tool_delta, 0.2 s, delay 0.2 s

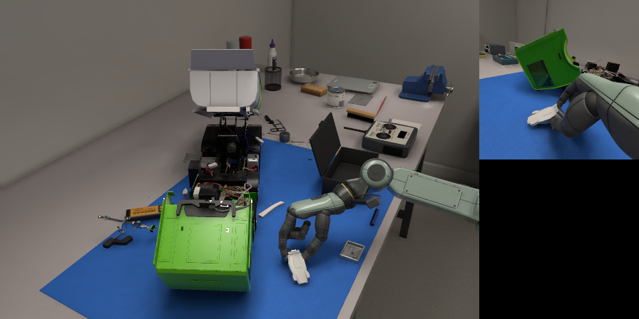R 115 686 757, -32 85 -43, -95 -26 20, 13, tips 17 35 148, 23 82 150, 8 53 80, -14 49 73. Camera 720, -1 49 87, 100 2 0

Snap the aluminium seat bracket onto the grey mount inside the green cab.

R500500500500500500487t503510497i501490498m500501498r500501498
